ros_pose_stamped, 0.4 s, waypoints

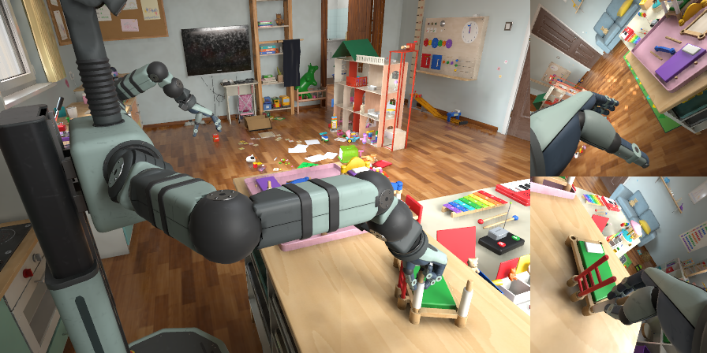R 490 -536 94, 0 -2 -100, 99 -14 0, 7, tips 12 27 104, 19 44 105, 5 49 105, -8 37 47. L 396 347 204, -1 0 -100, -100 0 1, 81, tips 13 10 103, 18 -89 104, 3 -89 105, -11 -90 102. Base. Camera 10 -847 572, 42 81 -42, 87 -49 -6
right_pose: {position: {x: 0.4902, y: -0.5356, z: 0.0945}, orientation: {x: 0.755, y: 0.655, z: -0.008, w: 0.006}}
right_gripper: {position: 0.0072}
right_thumb: {thumb_x: 0.0117, thumb_y: 0.0269, thumb_z: 0.1041}
right_index: {index_x: 0.0193, index_y: 0.0442, index_z: 0.1047}
right_middle: {middle_x: 0.0051, middle_y: 0.0493, middle_z: 0.1054}
right_ring: {ring_x: -0.0084, ring_y: 0.0365, ring_z: 0.0470}
left_pose: {position: {x: 0.3961, y: 0.3470, z: 0.2041}, orientation: {x: 0.707, y: -0.707, z: -0.003, w: 0.002}}
left_gripper: {position: 0.0806}
left_thumb: {thumb_x: 0.0126, thumb_y: 0.0103, thumb_z: 0.1033}
left_index: {index_x: 0.0177, index_y: -0.0890, index_z: 0.1043}
left_middle: {middle_x: 0.0034, middle_y: -0.0895, middle_z: 0.1053}
left_ring: {ring_x: -0.0106, ring_y: -0.0901, ring_z: 0.1021}
base: {forward: 0.0000, left: 0.0000, turn_left: 0.000}

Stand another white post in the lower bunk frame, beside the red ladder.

right_pose: {position: {x: 0.4903, y: -0.5361, z: 0.0840}, orientation: {x: 0.755, y: 0.655, z: -0.008, w: 0.006}}
right_gripper: {position: 0.0000}
right_thumb: {thumb_x: 0.0104, thumb_y: 0.0362, thumb_z: 0.1011}
right_index: {index_x: 0.0190, index_y: 0.0435, index_z: 0.1044}
right_middle: {middle_x: 0.0047, middle_y: 0.0403, middle_z: 0.1009}
right_ring: {ring_x: -0.0084, ring_y: 0.0366, ring_z: 0.0470}
left_pose: {position: {x: 0.3961, y: 0.3470, z: 0.2040}, orientation: {x: 0.707, y: -0.707, z: -0.003, w: 0.003}}
base: {forward: 0.0001, left: 0.0001, turn_left: 0.000}
